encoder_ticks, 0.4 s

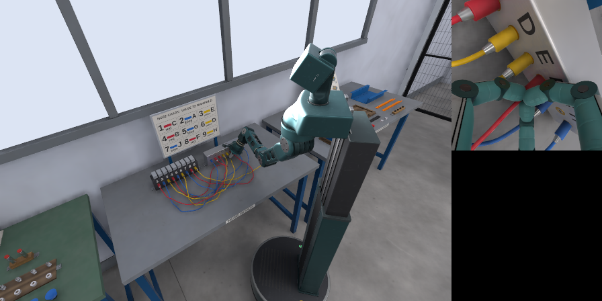R joints 58 35 64 36 -94 40, 459 -440 45, 43 -41 -80, -32 -90 29, 1, tips 0 -10 137, 4 3 132, -10 6 138. Torso joints 717. Base. Camera 143 743 1030, 23 -75 -62, -97 -23 -8
2704,2446,2774,2462,979,2498,1,0,-10,137,4,3,132,-10,6,138,717,0,0,2048

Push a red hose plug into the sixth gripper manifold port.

2708,2419,2830,2466,967,2500,0,0,-4,131,2,2,129,0,0,127,717,0,0,2048
